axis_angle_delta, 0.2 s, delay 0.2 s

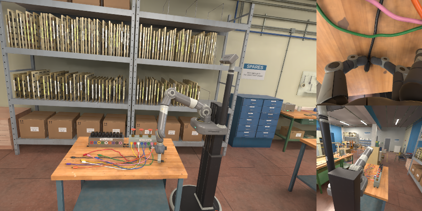R 499 125 7, -6 -3 -100, -22 -97 4, 8, tips 0 -17 158, 30 124 157, 0 14 160, -30 121 160. Base. Camera 830 1587 925, -18 -95 -24, -98 16 8

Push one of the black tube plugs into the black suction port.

position: 0.0 0.0 0.0; gripper: 0.0; thumb: 0.0 0.6 0.0; index: 0.0 0.0 0.0; middle: 0.0 -0.8 0.0; ring: 0.0 0.3 -0.3
base: 0.0 0.0 0.0
